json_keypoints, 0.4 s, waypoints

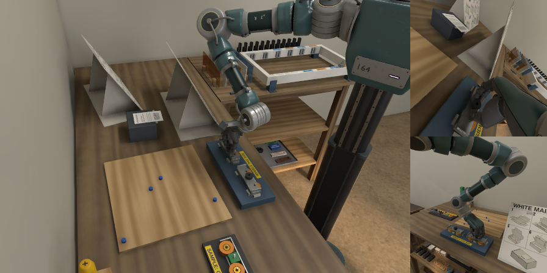R 225 -342 63, -1 0 -100, -45 -89 1, 23, tips 15 28 124, 24 66 125, 6 65 125, -10 40 66, -21 39 59. Base. Camera 968 119 754, -63 -49 -60, -64 77 4
{"arm": {"points": [226.6, -341.7, 182.5, 234.9, -322.9, 62.4, 215.6, -361.2, 62.7], "thumb": [14.9, 27.7, 123.9], "index": [23.7, 65.9, 125.3], "middle": [6.3, 65.3, 125.3], "ring": [-9.7, 40.5, 65.8], "little": [-21.4, 39.0, 59.2]}, "base": [0.0, 0.0, 0.000]}

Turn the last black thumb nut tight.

{"arm": {"points": [227.7, -342.9, 181.0, 236.7, -336.5, 60.9, 216.2, -349.3, 61.1], "thumb": [16.9, 48.4, 118.1], "index": [21.9, 55.1, 122.4], "middle": [5.3, 55.1, 121.6], "ring": [-9.7, 40.5, 62.8], "little": [-21.4, 39.0, 57.3]}}
